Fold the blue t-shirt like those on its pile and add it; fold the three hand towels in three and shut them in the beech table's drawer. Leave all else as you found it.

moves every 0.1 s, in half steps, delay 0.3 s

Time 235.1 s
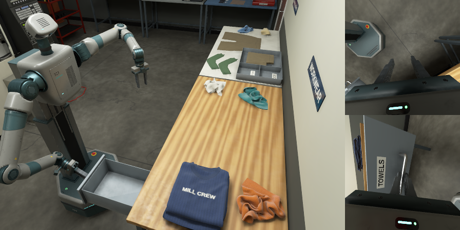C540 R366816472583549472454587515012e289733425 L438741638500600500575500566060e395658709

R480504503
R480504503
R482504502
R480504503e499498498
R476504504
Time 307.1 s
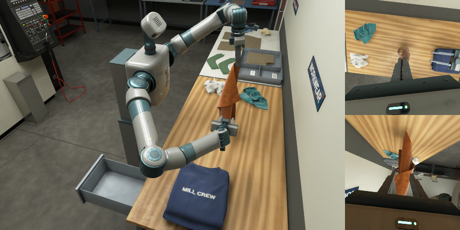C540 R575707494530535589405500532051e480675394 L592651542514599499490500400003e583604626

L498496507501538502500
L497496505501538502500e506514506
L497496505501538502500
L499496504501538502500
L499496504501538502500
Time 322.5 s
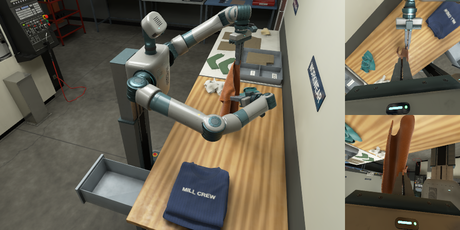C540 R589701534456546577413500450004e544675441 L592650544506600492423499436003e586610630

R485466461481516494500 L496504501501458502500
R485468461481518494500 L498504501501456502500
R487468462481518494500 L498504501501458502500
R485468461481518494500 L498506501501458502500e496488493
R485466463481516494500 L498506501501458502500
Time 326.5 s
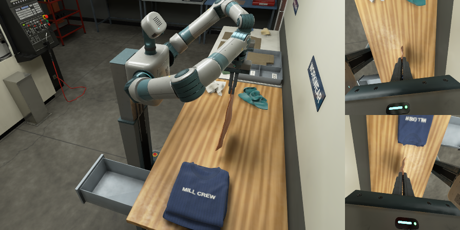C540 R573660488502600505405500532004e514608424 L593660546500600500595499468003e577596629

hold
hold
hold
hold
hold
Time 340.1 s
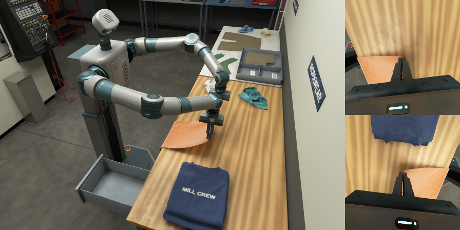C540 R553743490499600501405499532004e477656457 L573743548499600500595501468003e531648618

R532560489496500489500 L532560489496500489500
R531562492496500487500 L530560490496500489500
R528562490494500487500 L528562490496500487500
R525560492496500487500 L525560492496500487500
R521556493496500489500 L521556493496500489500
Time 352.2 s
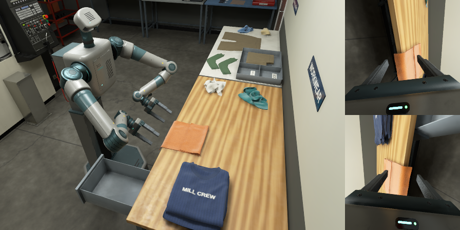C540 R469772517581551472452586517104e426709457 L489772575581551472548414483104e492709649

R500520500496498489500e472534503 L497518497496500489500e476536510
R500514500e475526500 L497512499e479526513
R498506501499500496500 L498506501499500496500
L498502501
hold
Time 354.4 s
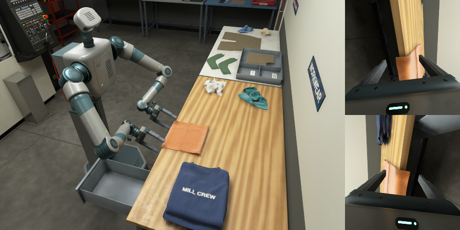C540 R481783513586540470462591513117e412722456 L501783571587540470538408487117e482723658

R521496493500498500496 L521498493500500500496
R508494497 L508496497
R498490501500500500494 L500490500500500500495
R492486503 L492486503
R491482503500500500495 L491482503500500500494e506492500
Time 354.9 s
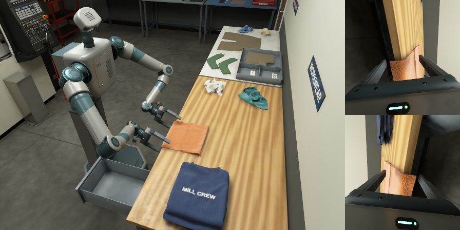C540 R488783510586540470462591513114e414720455 L508783568587540470538408487113e484721657

R489482504 L489482504e506492500
R489484504500500500492 L489484504500500500493e506492500
R487488505 L487488505
R485490505499500498492 L485490505500500500492
R483492506 L484490508
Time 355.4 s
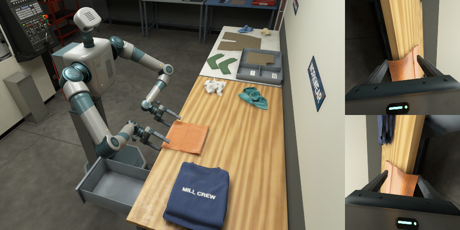C540 R488781511586541471461591513103e414719454 L507781569587540470538409487102e485719657

R483492506500500500490 L483492506500500500490
R487492505 L485492505
R489492504500500500490 L489494504500500500490
R491494503 L492492503
R491494503500500500490 L492492503499500498489
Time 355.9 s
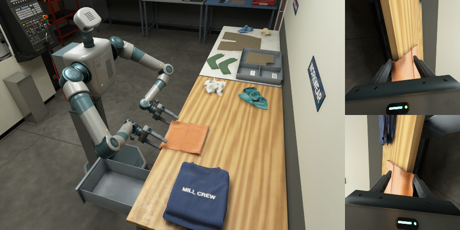C540 R485779512587540471462592513077e413719454 L504779570586541470539409487077e484719658

R492494503 L492492503
R492494503500500500489 L492494503500500500490
R494494502 L494494502
R494494502500500500491 L494496502500500500490
R494496502 L494496502
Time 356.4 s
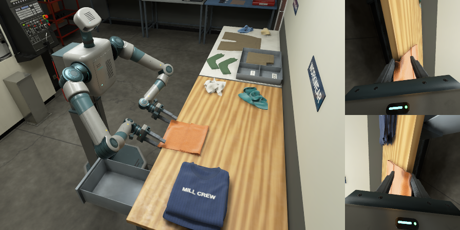C540 R483778512586541471461591513057e413719454 L503777570587540470538408487056e484720658

R494496502500500500490 L492498503500500500491
R492496503
R492498503499500498491 L495498504500500500490
R492500503 L495500504
R494504502500500500494e506500504 L492502503500500500491
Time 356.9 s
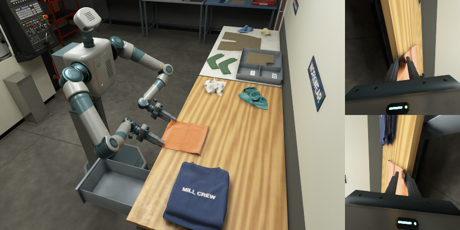C540 R482777512586541471461591513027e413719454 L502777570586541470538409487027e484720659

R495504504500500500500 L492504503500500500491
R497506503500500500497 L494506502
R496504501 L496506501
R496504501
hold
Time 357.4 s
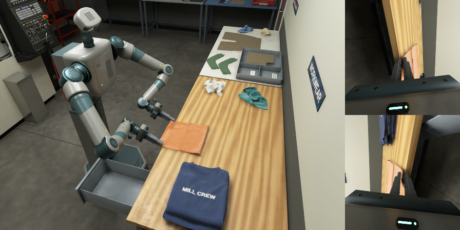C540 R481778513587541471461591513012e413720454 L501777571586541470539409487008e484721659

L498500501500500500505
hold
L498498501500500500497
L498498501
hold
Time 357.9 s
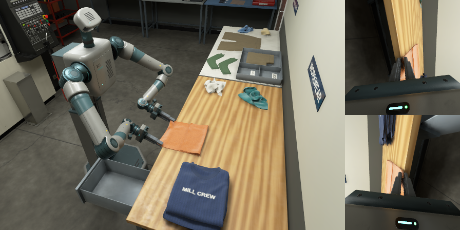C540 R481779513587540471462591513009e413720455 L500778571586541470539409487013e483721659

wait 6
R501498502500500500495 L498498501499500498495
L498498501499500498495
hold
R498498501
hold
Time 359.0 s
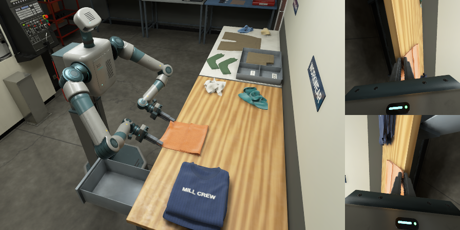C540 R481779513587540471462591513004e413720455 L500779571586541470539409487006e483721659

L498498501500500500490
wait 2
L498498501501500502500
R500496500501500502500 L500496500
R504490499501500504500 L504490499501500504500
R508484497504500505500 L508486497502500506500e514480497
R513478495504500507500 L513478495503500508500
R519474494504500511500 L519474494504500511500
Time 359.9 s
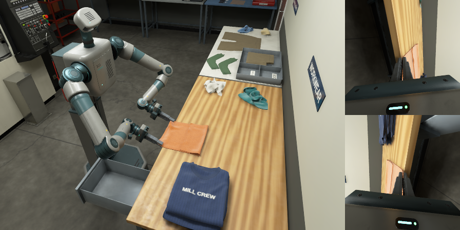C540 R481779513586541471461591513004e413720455 L500778571586541470538409487005e483721659

R523468492505500515500 L523468494505500515500
R527464493506500517500 L527466493506500517500
R529462492506500519500 L531462492506500519500
R530464490506500519500 L530464490507500521500
R532464489507500521500e526442483 L533462491507498521500
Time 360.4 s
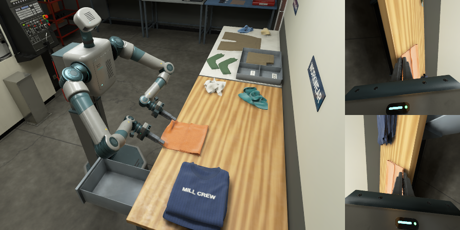C540 R485774512583548472454588516004e415714451 L504774570583548471545412484005e488714660

R532464489507500521500e526442485 L532464489507500521500
R533462491507500521500e527440487 L532464489507500521500
R532462489508500523500 L532464489508500523500
R534462488508500523500 L535460490508500523500
R536462488508500523500 L537460490508500523500e526434495
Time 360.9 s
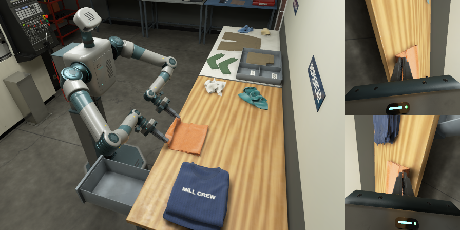C540 R492766509575561474442579520004e420702447 L511766568575561474557420480005e493703660

R537462490508500525500 L537460490508500525500
R537462490508500525500 L537462490508500525500
R537464490508500525500 L537466490508500525500
R537470490508500525500 L537470490508500525500
R537474490508500525500 L536476488508500525500
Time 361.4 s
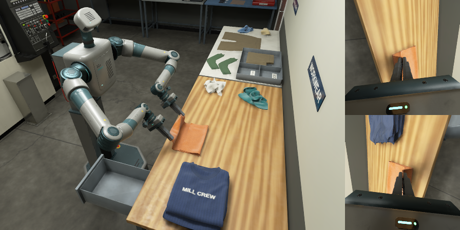C540 R499760507565572478431569523004e424692446 L518760566566572478568431477004e498693660

R537482490508500525500 L536482488509500527500
R539490489511500526500 L538490487507500527500
R539502489511500526500 L538500487507500527500
R538510487509500527500 L538508487509500527500
R538518487509500527500 L538518487509500527500
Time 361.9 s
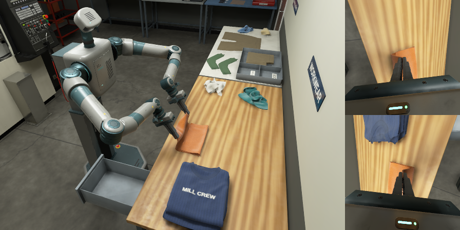C540 R507754505551584482420554527004e428682446 L527754563551584483579446473004e501682658

R538522487509500527500e537490534 L539524489509500527500
R540526486509500527500 L538528487509500527500
R539528489508500525500 L538528487508500525500
R537530490508500525500 L536530488508500525500
R534532488508500525500 L535530490508500525500
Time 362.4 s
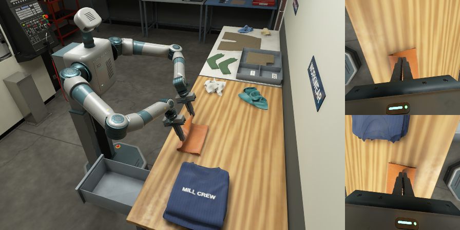C540 R515757502533594488411535530004e434678450 L535757560533594489589465470004e503679651

R532530489508500523500 L533532491508500523500
R530532490508500523500 L533532491508500523500
R530532490507502521500 L530532490507500521500
R529532492506502519500 L528532490507500521500
R525530494506500517500 L525532492506500517500
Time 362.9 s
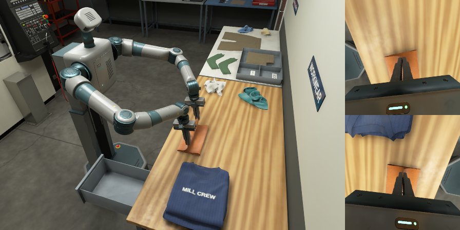C540 R524764499515599495406515532004e442680459 L543763558515599495593484468004e503681640

R521528495505500515500 L521528495505498515500
R517524494505500513500 L518524496504498511500
R511518496503500509500 L512518498505500509500
R506512498 L506512498504500505500
R502506499501500502500
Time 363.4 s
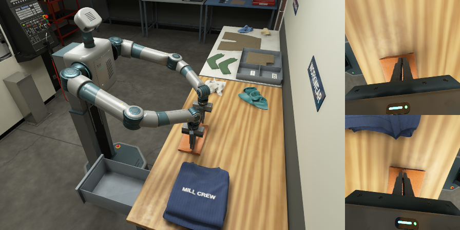C540 R530771497500600500405500532004e450684473 L550771556500600500595500468004e501685624

L498500501
L498498501500500500500
hold
hold
hold
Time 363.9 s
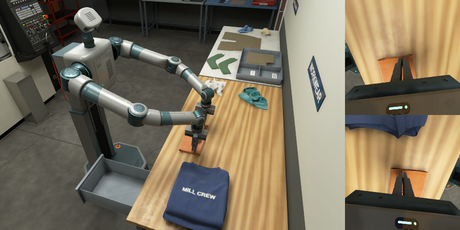C540 R532774497495600502406495532004e453686480 L552774555496600502595505468004e500686617

hold
hold
R496496501500500500510 L496496501500500500510
R498498501500500500505 L498498501500500500504
hold
R502498499499500498506 L502498499499500498506
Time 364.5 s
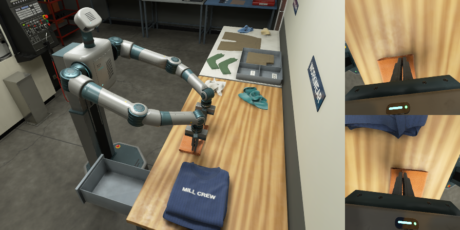C540 R532774497495600502406495532004e453686480 L552774555496600502595505468004e499686616

R504498499497500497517 L504498501499500496517
R509498497496500495500 L510498499498500494500
R511496496497500492510 L514498497497500492510
R515496495497500491500 L515498495497502492500
R516496492497500491511 L517496494497502491511
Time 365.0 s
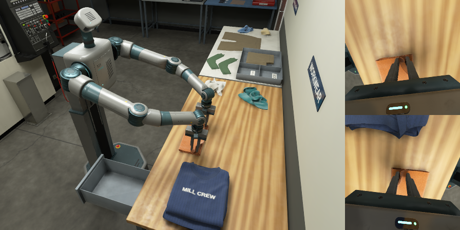C540 R533774496496600501405496532024e453686481 L553774555497600501595504468024e499686616

R521496493497500491500 L519496494497500491500
R521496493497500491505 L521494493497500491505
R518494496497500491500 L517494494497500491500
R510492499497500492497 L511492494497500492497e499492490
R503486503 L502486493
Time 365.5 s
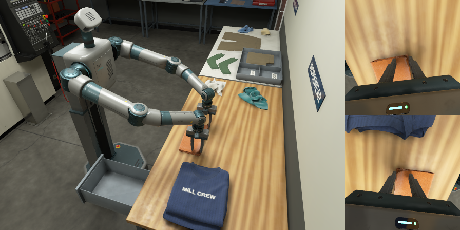C540 R537774495502600499405502532050e453686481 L557774553502600499595498467050e499686616

R501480508499500496497 L494478489499500498496
R499474515 L487474486
R497474516 L485474486
R494476515 L486478490
R495482510 L489482493
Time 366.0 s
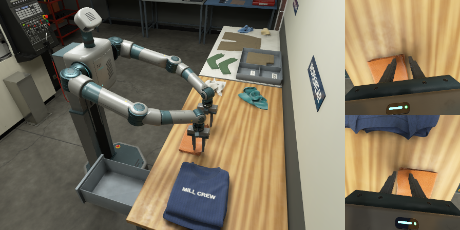C540 R540772495506600498406507532045e453685480 L559772551506600498594494467044e500684616

hold
hold
hold
R496498501
hold
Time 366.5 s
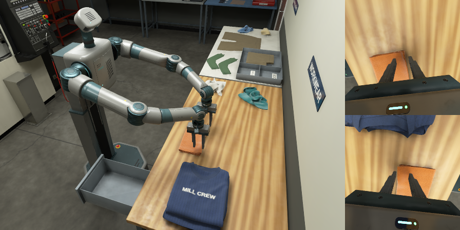C540 R540768498507600497406507532045e453683479 L557768549506600498594493467044e500682616

hold
hold
L496498501
R496496501
L494496502
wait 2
R496498501
L498498501
hold
R494500502500500500497 L494500502
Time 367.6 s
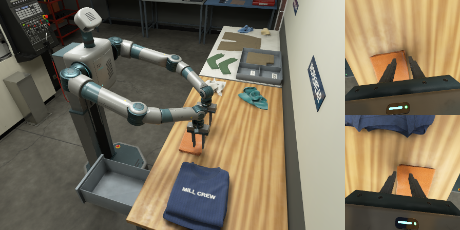C540 R539768498507600497406507532045e453683479 L557768549506600498594494467044e500682616

R491504503500500500497e504498507 L490504501
R484510508500500500496e503502503 L484510503499500498496
R478514510 L478516503
R473520513 L473520507499498498496
R473522513 L470522506
R475520513501498502496 L472520505
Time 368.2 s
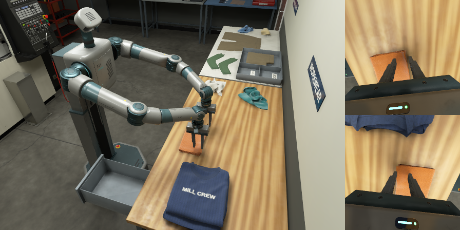C540 R539769498507600497406507532040e453682478 L556769549506600498594493467042e500683617

R478516510 L476516504
R484510508 L482510504
hold
R494500502 L494500502498500501497
hold
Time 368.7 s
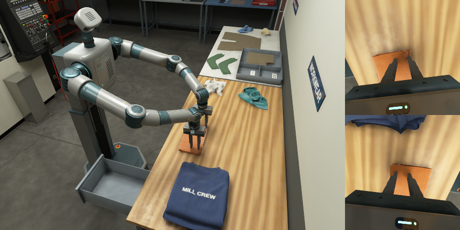C540 R534774501506600498405507532036e451685475 L551774550507600498595492468038e501685621

hold
hold
hold
hold
R498498501 L498500501
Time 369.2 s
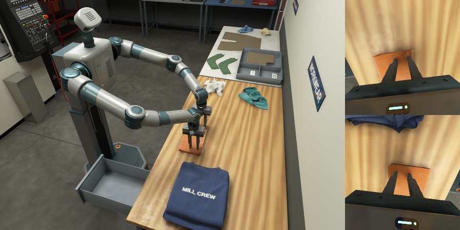C540 R533775501506600498405506532036e451685475 L550774550507600497595492468035e501686623

R498500501
R498502501 L498502501
R498504501
hold
R498502501
L497502503
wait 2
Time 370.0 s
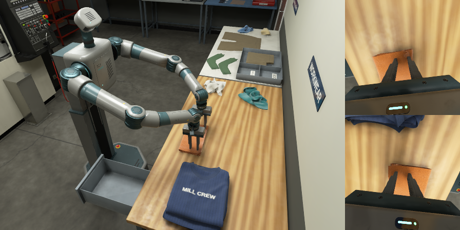C540 R533775501506600498405506532036e451686475 L550775550507600497595492468035e501686622

R496500501
L496500501
R492502503 L492502503
R489500504 L487502505
R479500507 L479502507
R472500510 L472502512
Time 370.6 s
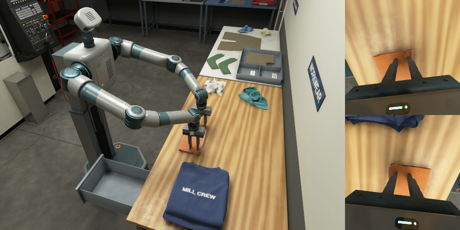C540 R533776501506600498405506532036e451686475 L550775550507600497594492468035e501686623

R464502512 L465502514
R458502514 L459500516
R455502515 L455502515
R453502516 L453502516
R452502514 L453504516
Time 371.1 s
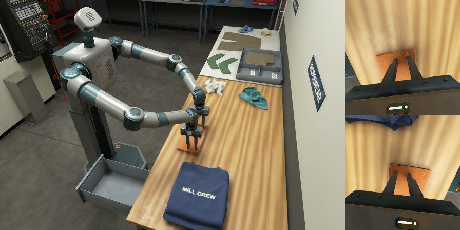C540 R529776502506600498405507532036e449687472 L546776552507600497595492468035e501687626

R453502516 L453504516
R453504516 L453504516
R453504516 L451504517
R453504516 L451504517
R451504517 L451506517
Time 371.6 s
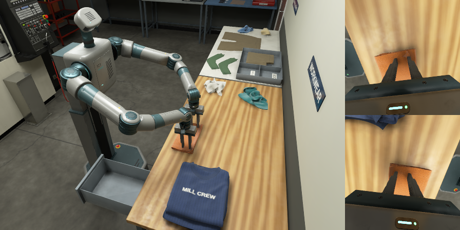C540 R520777505506600497405507532035e444687465 L537776555508600497594492468035e501688634

R451504517 L451506517
R450506515 L453506518
R450506515 L453504518
R451506517 L451504517
R452504514 L451506517
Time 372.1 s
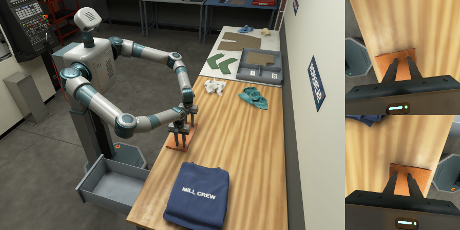C540 R511777509507600498405507532035e440688460 L527777558508600497594492468035e501689640

R456506515 L455506515
R460506514 L460506514
R468506511 L468506513
R477504506 L478506510
R484504503 L485506507
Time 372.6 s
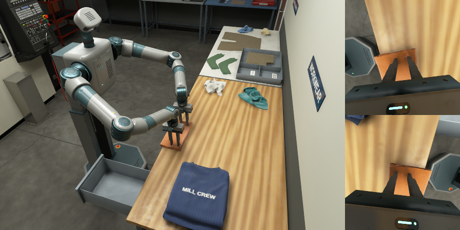C540 R501777512507600498405507532035e436689456 L518777561508600496594491468035e500690646

hold
hold
hold
R496500499500500500500 L495500504
R496494499499500498503 L495494504502500499504
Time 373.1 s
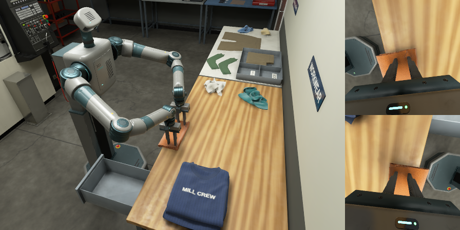C540 R497777513507600498405507532035e435689455 L514777562508600496594492468035e500690647

R494482502498502494500 L493482504501500497500
R492470503497502492505 L493470504500500494504
R491462503496502489500 L491464505499500490500
R491462503495500485504 L487464505497500486505
R485468505494500481500 L484470508495500480500
R480478505493500479505 L480476509493500479504
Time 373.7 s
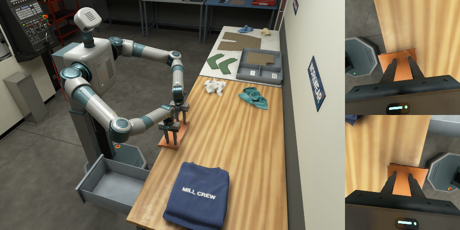C540 R496774513509600497406510532042e434688453 L513774563510599497594490468042e501688648

R474482505492500477500 L477482512492500477500
R470486506492500477505 L473486513492500477505
R468486507492500475500 L472488516492500477500
R466488505492500475504 L470488517492500477505
R464490506492500477500 L468490517492500477500
